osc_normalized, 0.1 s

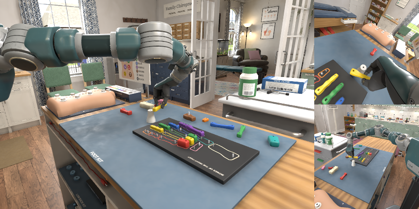R 360 -521 95, -20 14 -97, 55 83 1, 1, tips 15 35 124, 16 58 125, 6 45 63, -10 43 56, -22 41 51. Base. Camera -478 -523 362, 95 2 -30, 1 -100 -4

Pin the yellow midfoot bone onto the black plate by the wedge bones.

[-0.116, 0.008, 0.000, 0.003, -0.005, 0.183, 1.00, 0.000, 0.000, 0.000, 0.000, 0.000, 0.000, 0.000, 0.000, 0.000, 0.000, 0.000, 0.000, 0.000, 0.000, 0.000, 0.000, 0.000, 0.000]
